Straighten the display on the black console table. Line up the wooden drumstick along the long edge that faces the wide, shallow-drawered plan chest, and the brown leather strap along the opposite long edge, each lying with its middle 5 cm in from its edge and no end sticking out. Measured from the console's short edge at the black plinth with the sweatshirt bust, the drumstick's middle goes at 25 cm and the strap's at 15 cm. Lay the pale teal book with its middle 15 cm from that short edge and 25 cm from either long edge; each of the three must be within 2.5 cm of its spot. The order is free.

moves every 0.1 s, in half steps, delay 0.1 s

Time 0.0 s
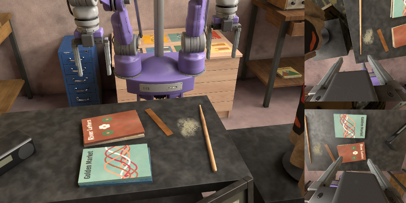C532 R449600454500600500400500496080e457563552 L557602486500600500400500496080e549548588

hold
L498508496
L495520489500500500491
L490544478500502500500
L485570465500502500483
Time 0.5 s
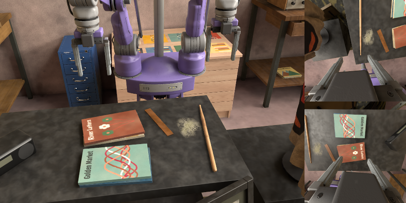C532 R449600454500600500400500496080e457563552 L556607484500600500400500497073e549548587

L481590456500502500500
L477600451500504500491
L476602449
L478602449500502500492
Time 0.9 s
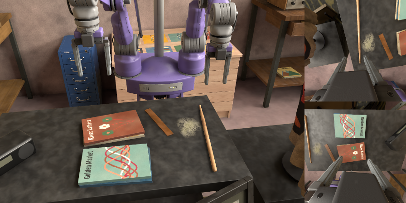C532 R449600454500600500400500496080e457563552 L551628473500600500400500499054e549552576

L479604450498504501500
L479602450498504501496
L482596458
L484588468500502500500
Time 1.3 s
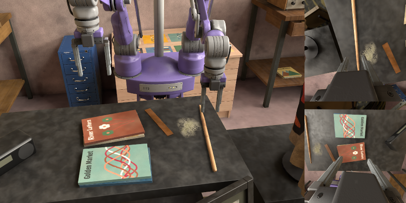C532 R449600454500600500400500496080e457563552 L547648464500600500400500501042e548557566

L491570480
L497548493
L500526500
hold
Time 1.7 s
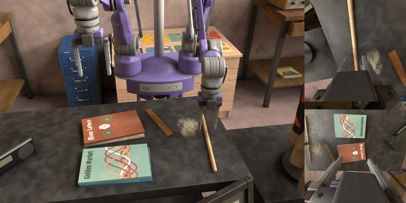C532 R449600454500600500400500496080e457563552 L545662460500600500400500502042e548562557

hold
L500500500500500500496
L500504500
L500508500500500500492
L498510501
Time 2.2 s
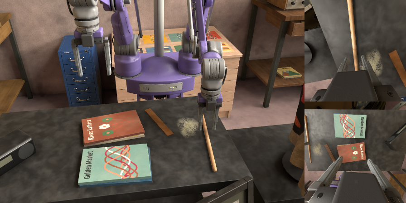C532 R449600454500600500400500496080e457563552 L545663460500600500400500502034e548562556

L498510501
L500510500
L500512500
L500512500
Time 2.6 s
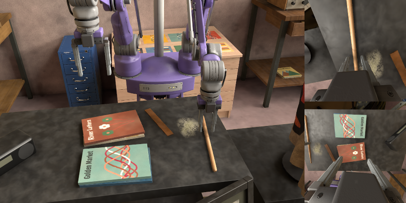C532 R449600454500600500400500496080e457563552 L545665460500600500400500502034e548563556

L500510500
L500510500
L500510500
L500512500
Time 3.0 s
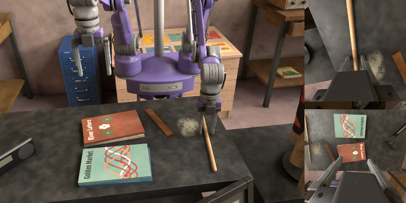C532 R449600454500600500400500496080e457563552 L545667460500600500400500502034e548564555

L500512500
L500510500
L500500500
hold
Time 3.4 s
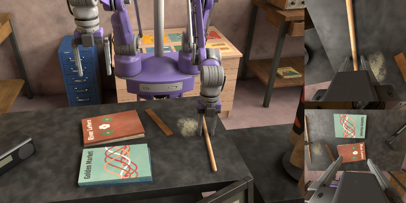C532 R449600454500600500400500496080e457563552 L545669460500600500400500502034e548564554

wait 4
L500500500500500500466
hold
hold
L500498500
hold
hold
hold
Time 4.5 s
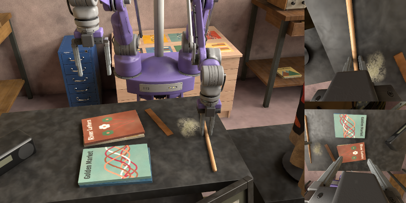C532 R449600454500600500400500496080e457563552 L545669460500600500400500502013e548564554

hold
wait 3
L500490500
L500478500
L500470500
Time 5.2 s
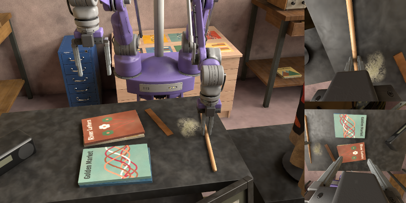C532 R449600454500600500400500496080e457563552 L545667460500600500400500502013e548563555

L500468500
L500478500
hold
L500498500
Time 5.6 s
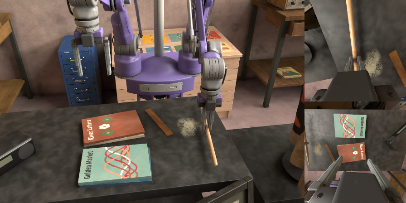C532 R449600454500600500400500496080e457563552 L545662460500600500400500502013e548562557

hold
hold
L495498507500504500500
L485494516500512500500
L469488533500526500500
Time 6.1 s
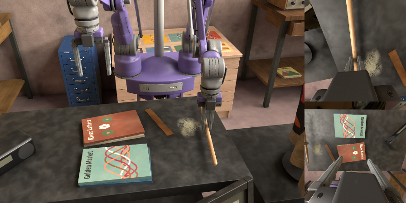C532 R449600454500600500400500496080e457563552 L544661461500600500400500504013e547561558

L453484549500540500500
L440486564500550500500
L434494571500554500500
L431500573503558501500
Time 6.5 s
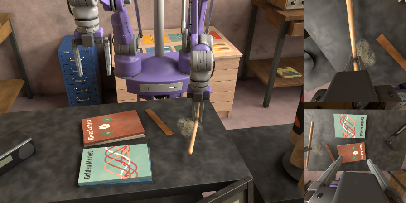C532 R449600454500600500400500496080e457563552 L533659473500600499406501535013e545555569

L431504573503558501500
L431504573500558500500
L431504573500558500500
L431504573501558502500
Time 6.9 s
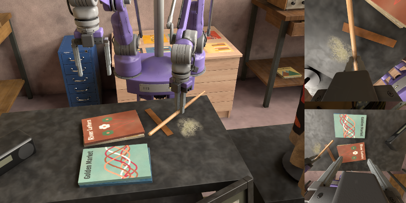C532 R449600454500600500400500496080e457563552 L518659489500600500431501572013e544551578

L431504573501558502500
L431506573500558500500
L434508571500556500500
L449520555501544502500
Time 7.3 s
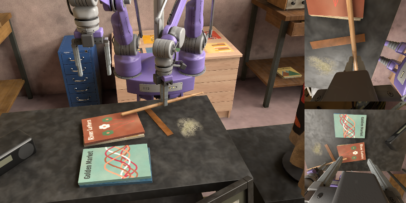C532 R449600454500600500400500496080e457563552 L503661505500600499469501595013e544549585

L468534535503526501500
L485538516503512501500
L495528504
L499516498
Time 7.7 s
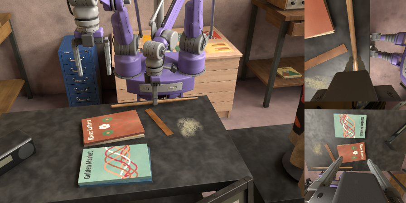C532 R449600454500600500400500496080e457563552 L497668512500600500487500599013e542550583

L500506500500500500500
L500500500
hold
L500500500500500500523
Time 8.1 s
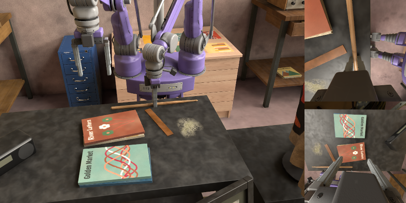C532 R449600454500600500400500496080e457563552 L497669512500600501487499599013e542550582

hold
hold
hold
hold
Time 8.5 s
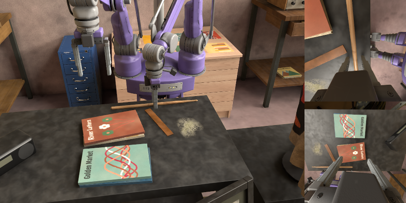C532 R449600454500600500400500496080e457563552 L497669512500600500487500599036e542550582

hold
L500486500
L501468497500498500500
L501452493500484500500
L501444484500470500504
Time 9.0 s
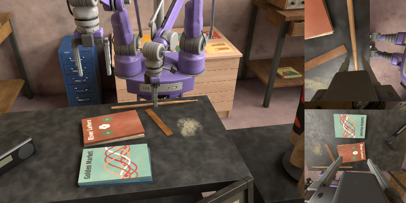C532 R449600454500600500400500496080e457563552 L497665512500600500487500599036e543549584

L503462474500456500500
L502484468500444500504
L501494466500440500500
L504496467500440500500
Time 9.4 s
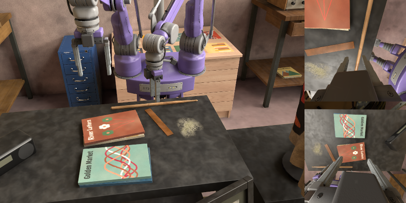C532 R449600454500600500400500496080e457563552 L497657506500600500451499587042e543549584

L504496467500440500500
L502496468500440500505
L502496468500440500500
L504494467500440500500
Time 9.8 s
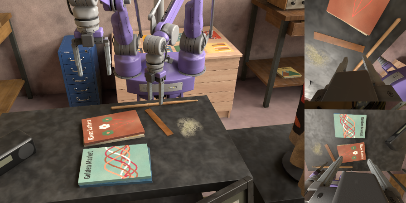C532 R449600454500600500400500496080e457563552 L498656499500600500417499556047e542551580

L504494467500440500500
L502496468500440500505
L502496468500440500500
L504494467500440500500
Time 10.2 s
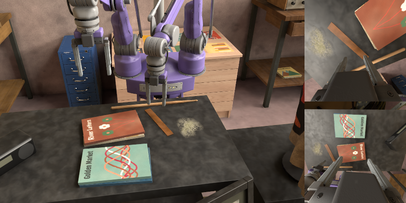C532 R449600454500600500400500496080e457563552 L499655491500600500401500514052e540552576

L504496467500440500500
L502498468500442500504
L501510471500446500500
L502524477500456500500
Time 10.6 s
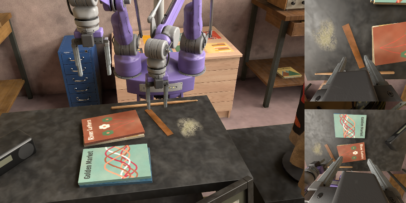C532 R449600454500600500400500496080e457563552 L499654484500600500405500469056e539554571

L502532486500476500500
L500530496500492500500
L500518500
L500506500
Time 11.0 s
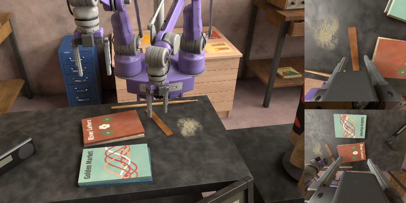C532 R449600454500600500400500496080e457563552 L499661482500600500411500454056e537556568

hold
hold
L500512500500500500496
L503522501500500500492
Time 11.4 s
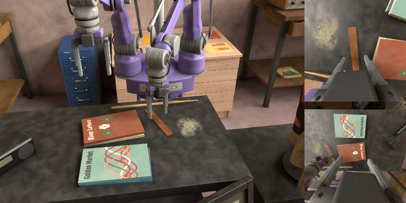C532 R449600454500600500400500496080e457563552 L500662482500600500411500454056e537557567

L504528498
L504530498
L502524499
L500516500
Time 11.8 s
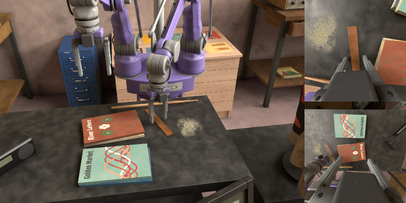C532 R449600454500600500400500496080e457563552 L500668482499600500411500454048e536558565

L500510500
hold
L500500500500500500460
L500500500500500500460
L500500500500500500460
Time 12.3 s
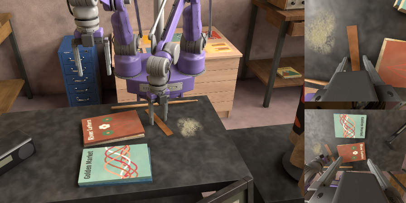C532 R449600454500600500400500496080e457563552 L500669482500600500411500454048e536558564

L500500500500500500460
hold
hold
L500498500
